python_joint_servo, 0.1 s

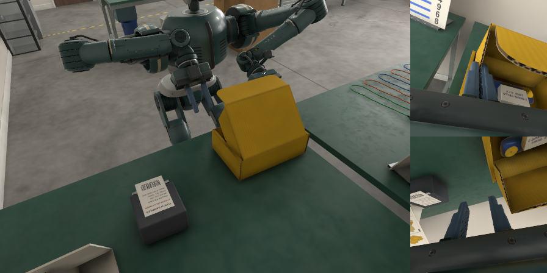R joints 123 57 -102 134 -111 83 86, 448 -207 995, 70 -6 -71, 12 99 4, 33. L joints 114 22 -120 131 25 -92 126, 485 69 944, 96 0 -29, 2 -100 7, 2. Torso joints 265. Base. Camera 1053 -516 1441, -69 35 -64, 49 87 -5
right.servo_j([2.142, 1.000, -1.775, 2.341, -1.936, 1.441, 1.503])
right.gripper.move(0.033)
left.servo_j([1.991, 0.384, -2.095, 2.294, 0.438, -1.607, 2.199])
left.gripper.move(0.002)
torso.move(0.265)
base.move(0.000, 0.000, 0.000)

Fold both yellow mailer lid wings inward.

right.servo_j([2.206, 1.008, -1.739, 2.155, -1.677, 1.460, 1.105])
right.gripper.move(0.035)
left.servo_j([1.991, 0.383, -2.091, 2.283, 0.457, -1.605, 2.195])
left.gripper.move(0.000)
